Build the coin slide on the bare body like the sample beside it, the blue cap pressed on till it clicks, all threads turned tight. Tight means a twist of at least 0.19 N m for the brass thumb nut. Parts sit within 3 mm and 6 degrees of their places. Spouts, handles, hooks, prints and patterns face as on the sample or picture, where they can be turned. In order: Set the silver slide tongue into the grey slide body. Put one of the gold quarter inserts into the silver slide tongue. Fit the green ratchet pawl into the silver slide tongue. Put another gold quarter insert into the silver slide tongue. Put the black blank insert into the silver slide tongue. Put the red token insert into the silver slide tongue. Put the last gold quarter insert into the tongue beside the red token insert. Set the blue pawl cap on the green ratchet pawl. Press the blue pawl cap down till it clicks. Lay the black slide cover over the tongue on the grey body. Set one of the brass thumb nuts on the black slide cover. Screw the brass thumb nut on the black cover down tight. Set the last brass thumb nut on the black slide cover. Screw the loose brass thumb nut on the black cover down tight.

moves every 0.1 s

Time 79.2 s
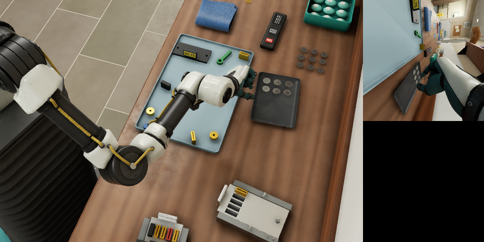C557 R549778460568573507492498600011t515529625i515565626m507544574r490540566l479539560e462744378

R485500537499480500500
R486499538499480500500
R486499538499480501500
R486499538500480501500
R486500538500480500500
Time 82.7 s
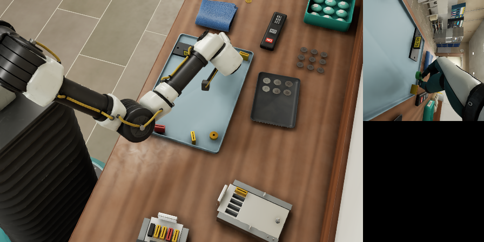C557 R534781495552575541438500578000t515537624i516558625m507544565r491541557l479540552e464750409

R503487466500520499500t502511497i502489496m500501498r499501499l500501499
R504491465500521500500t502512496i502488496
R504494465501521500500t501513496r499501499l500501499
R504496465501521500500t501511496i501489496r500502499
R504497465500520500500t501507498i501493498
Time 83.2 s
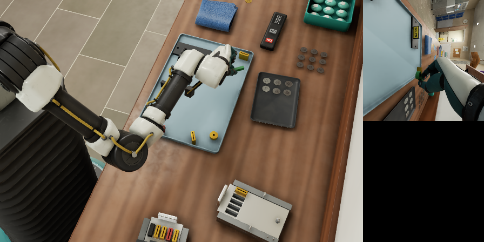C557 R537777476563575520470500595000t515538624i516558625m507545563r490542556l478542551e460750389

R505497465500520500500t501505498i501494498m500500501r500501501l500500501
R505498466500520499500m500500502r500500502l501499502
R505499466500521499500t501506498r500499502
R505499466500521500500t501508498i501492498
R505498466500521500500t501510497i501491497r500500499l500500499
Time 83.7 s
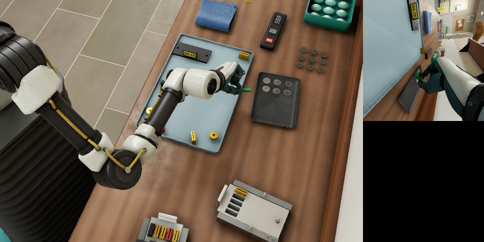C557 R541777457567575497505500600000t515537624i516558625m507545564r490542558l479541553e458746374

R505498466500520500500i502490496m500500499l500501499
R505499466499520500500t501512497i502488496r500501498
R506499465499521500500t501508498i501493498
R506498466500521500500t501507498i501494498
R506498465500521499500t501505498i501494498m500500501r500500501
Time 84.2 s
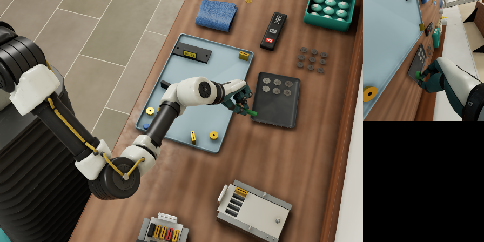C557 R544777438561575473540500592000t515537624i516558626m507545564r490543556l478542552e458739365

R506499466500521500500l500499501
R507499465500521500500m500499502r500499502
R507498465499521500500t501507498i501493498
R506498465499520500500t501506499i501494498
R506499466500520500500l501500501
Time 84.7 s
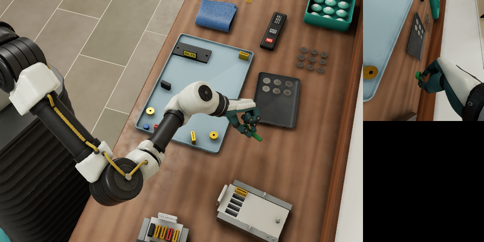C557 R547777419547575453570500571000t515537624i516558625m507544566r490542558l478541553e461732360

R507498465500521500500
R507498465499521500500
R507498465499520500500t501507498i501493498
R507498465500520500500t501506498i501494498
R507498464500520500500
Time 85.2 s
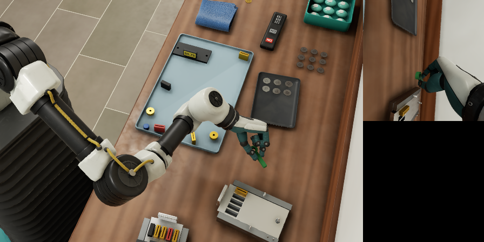C557 R551777400527575440591500541000t515537625i516558625m507544566r490542559l479541553e464726358

R507498464499521500500
R507498465499521500500
R507499465499520500500t501507498
R507498464500520500500t501508498i501492498l500500499
R506498463500520500500t501507498i500493498m500501499r500501499
